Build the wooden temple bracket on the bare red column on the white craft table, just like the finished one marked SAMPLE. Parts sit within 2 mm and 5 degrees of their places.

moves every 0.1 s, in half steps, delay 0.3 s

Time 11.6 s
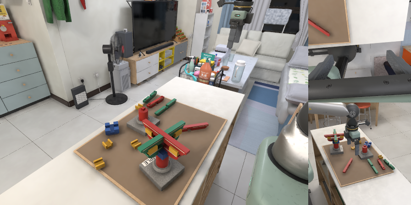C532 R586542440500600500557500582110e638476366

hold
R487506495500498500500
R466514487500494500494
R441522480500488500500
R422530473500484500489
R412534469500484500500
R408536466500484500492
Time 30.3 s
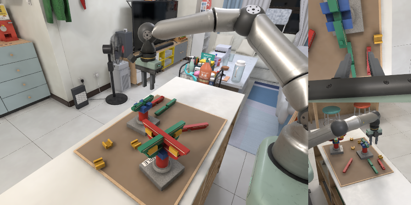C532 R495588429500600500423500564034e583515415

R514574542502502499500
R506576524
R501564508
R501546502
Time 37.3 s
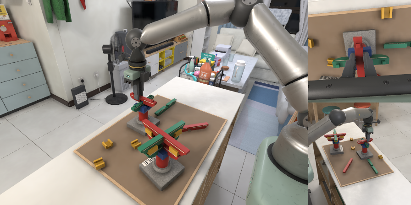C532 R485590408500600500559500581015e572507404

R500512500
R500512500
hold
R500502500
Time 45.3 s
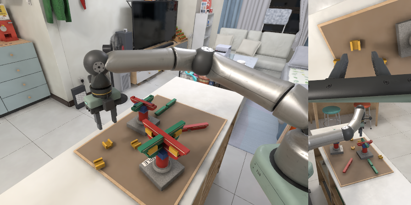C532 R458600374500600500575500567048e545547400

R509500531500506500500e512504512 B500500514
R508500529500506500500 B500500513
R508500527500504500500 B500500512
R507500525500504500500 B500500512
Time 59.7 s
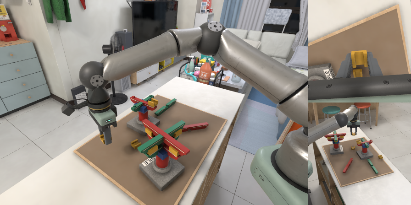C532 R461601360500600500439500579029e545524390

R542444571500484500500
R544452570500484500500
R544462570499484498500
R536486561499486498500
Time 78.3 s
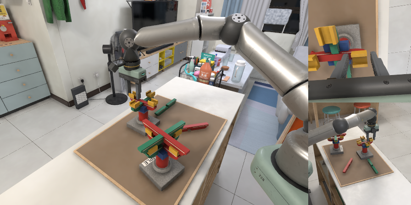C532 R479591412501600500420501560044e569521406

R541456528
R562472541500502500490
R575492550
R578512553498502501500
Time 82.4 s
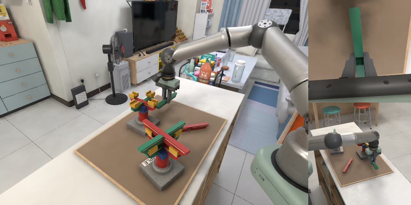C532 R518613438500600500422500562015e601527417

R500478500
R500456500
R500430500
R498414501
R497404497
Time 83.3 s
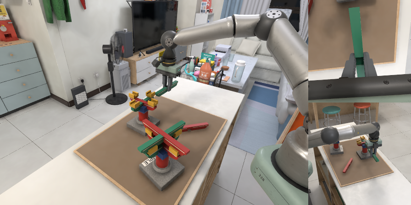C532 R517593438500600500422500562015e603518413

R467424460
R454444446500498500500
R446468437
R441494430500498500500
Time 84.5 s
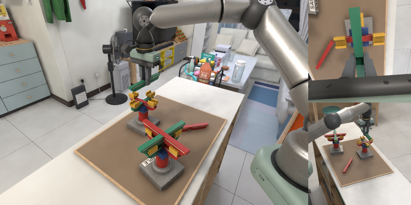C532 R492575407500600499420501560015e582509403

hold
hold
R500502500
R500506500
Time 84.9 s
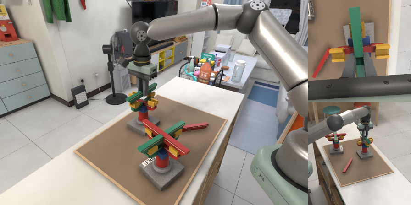C532 R490584404500600499420500560015e579512405

R500508500
R500510500
R500510500
R500510500
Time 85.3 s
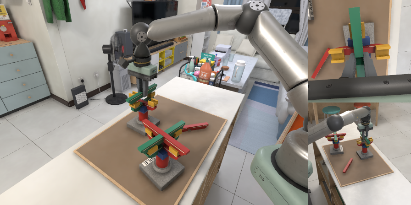C532 R490585404500600499420500560015e579512405

R500508500
R500508500
hold
hold
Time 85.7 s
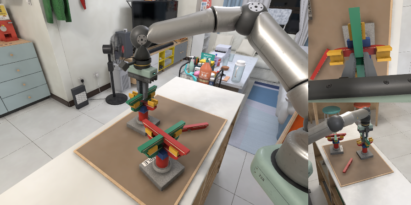C532 R490587405500600499420500560015e579513405

hold
R500500500500500500515
hold
hold
hold
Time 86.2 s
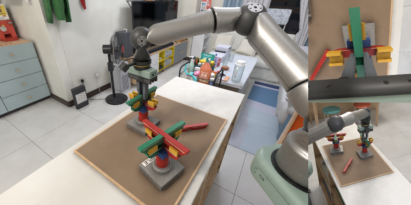C532 R490588404500600499420500560015e579513406

R500488500
R502468499
R513452499500504500500
R531448497500512500500
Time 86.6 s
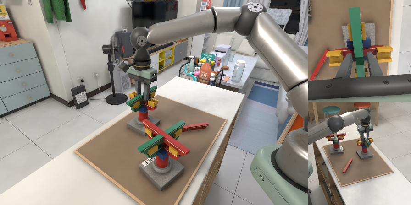C532 R490588404500600500420500560030e579513406

R554466494500520500503
R577494490500526500500
R587520490500530500500
R589534489500532500500
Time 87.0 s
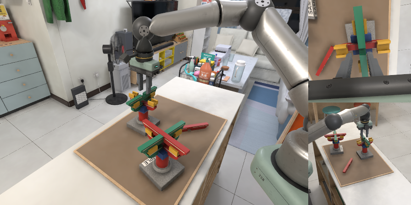C532 R493579404500600500423500564030e583508404

R587542490499532498500
R586546491499530498500
R581552490500528500500
R578554489500528500500
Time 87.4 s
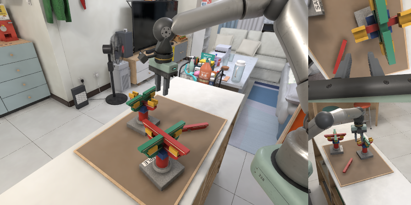C532 R509580402499600500436499577033e599500401

R575558491499526498500
R573562492499526498500
R564566491500522500500
R551566493500518500500
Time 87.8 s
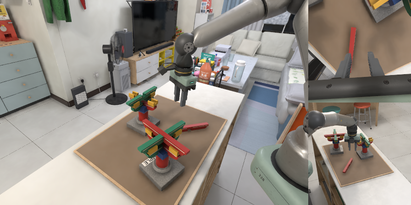C532 R530593400500600500459499591033e612496398

R533560496500512500500
R514546498
R504528498
R500510500
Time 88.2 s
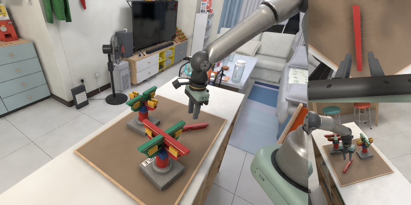C532 R544608398500600500475500597033e617495397

hold
hold
R500500500
R500506500
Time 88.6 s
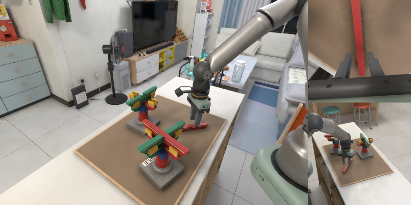C532 R546614398500600500477500597033e615497399

R500516500
R500526500
R500532500
R500532500
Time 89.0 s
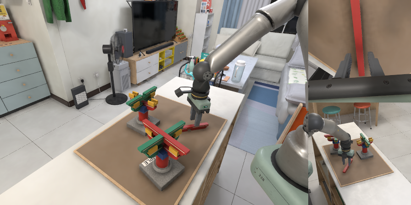C532 R546615398500600500477500597033e615498399

R500524500
R500514500
hold
hold
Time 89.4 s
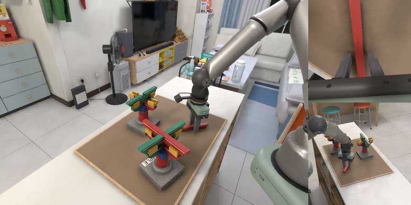C532 R546621398500600500477500597033e612501402

R500500500500502500467
hold
hold
hold
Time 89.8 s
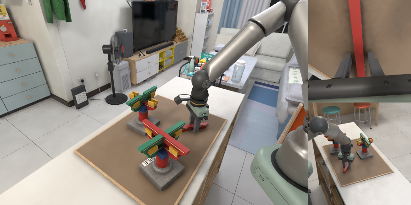C532 R546623398500600500477500597033e611502403

R500496500
R500478500
R500460500
R500456500
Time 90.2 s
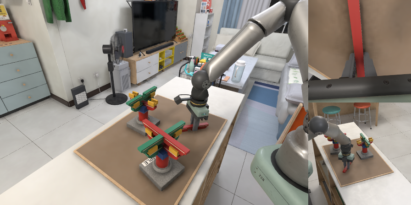C532 R546623398500600500478500597015e611502403

R500462500
R500476500
hold
hold
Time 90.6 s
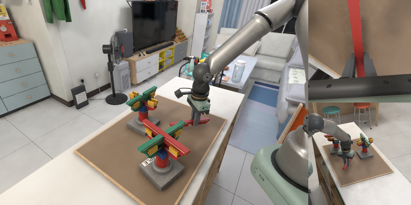C532 R546616398500600500478500597015e614498400

hold
R500476500
R498448501
R492424501500504500500
R479410503500510500500
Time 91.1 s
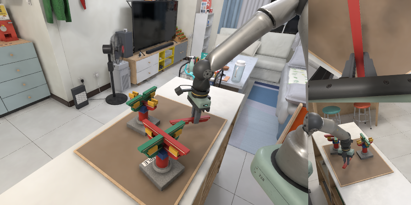C532 R546613398500600500477500597015e615497398

R466406502500518500500
R451410502500524500500
R438418503497528499500
R432426504497532499500
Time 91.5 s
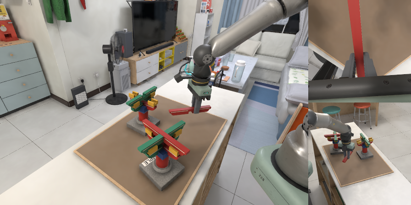C532 R543597398500600501481499598015e620490391

R426434506500534500500
R424442505500536500500
R424452505500536500500
R424460505501536502500
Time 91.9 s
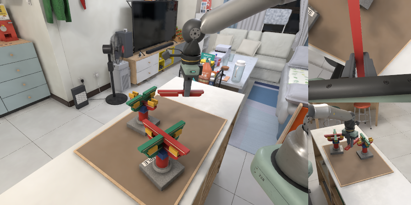C532 R533581399500600500499500600015e613485386

R424470505501538502500
R425480504500536500500
R427500504500534500500
R434522505503532501500
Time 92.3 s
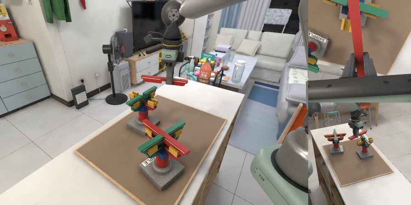C532 R516568400501600499527500596015e600485385

R451550504503522501500
R472568501500512500500
R487562501500506500500
R498542501501502502500
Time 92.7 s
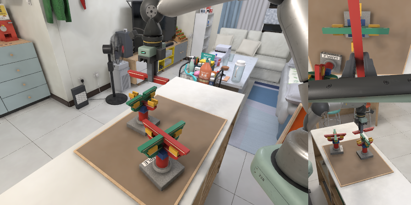C532 R499566401501600499552500585015e585490387

R502520499
hold
R500500500
hold
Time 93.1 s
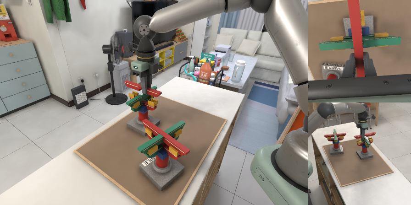C532 R494580401500600500560500580015e580495391

hold
R501504502
R503508501
R502510499
R500510500
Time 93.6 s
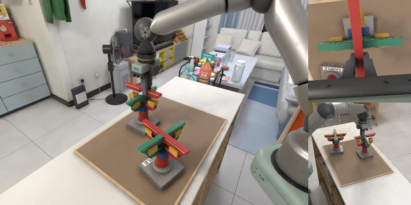C532 R494581401500600500560500580015e580495391

R500512500
R500514500
R500514500
R500512500
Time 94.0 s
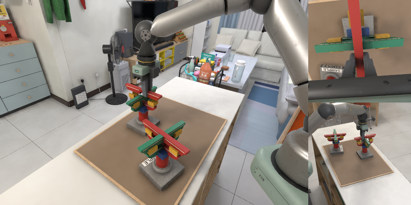C532 R494583401500600500560500580015e580496392

R500510500
R500510500
R500510500
R500508500
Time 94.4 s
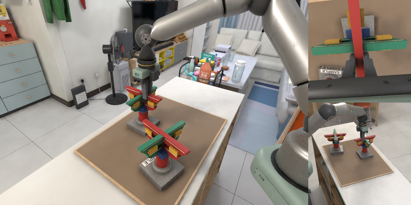C532 R494586401500600500560500580015e579497392

hold
R500502500
hold
hold
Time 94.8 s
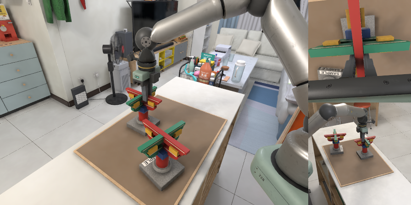C532 R494588401500600500560500580015e579498393

R500502500500500500515
hold
R500500500
hold
R500488500
R500470500
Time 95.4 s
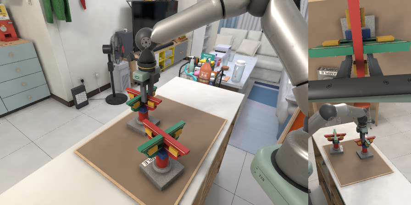C532 R494588401500600500560500580030e579498393

R505446498500500500513e513476479
R514426492
R523418483500500500535
R534422478
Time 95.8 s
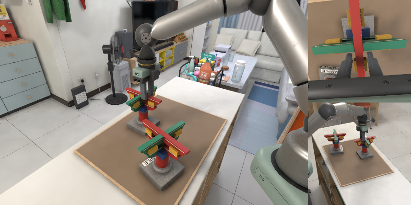C532 R494583401500600500560500580030e579497392

R540432476
R539446474
R532468479
R520488487
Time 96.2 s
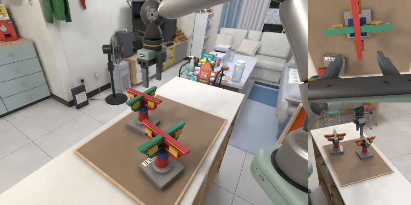C532 R500566397500600501560500580070e587488385

R510502493
hold
R502500499
hold
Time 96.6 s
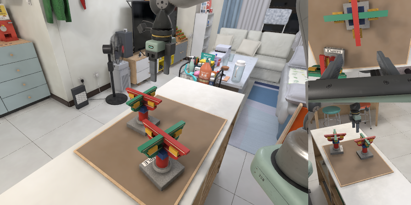C532 R507560393500600500560500580070e594482379

hold
hold
hold
hold
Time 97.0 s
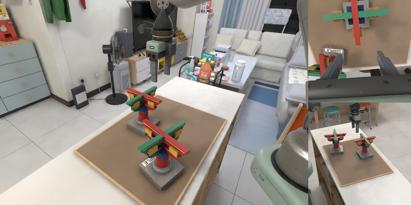C532 R507560393500600500560500580070e594482378

hold
hold
hold
hold
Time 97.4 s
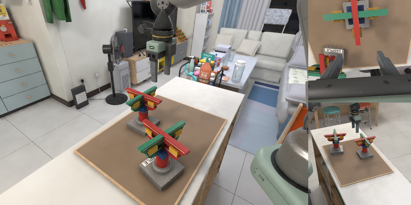C532 R507560393500600500560500580070e594482378

done
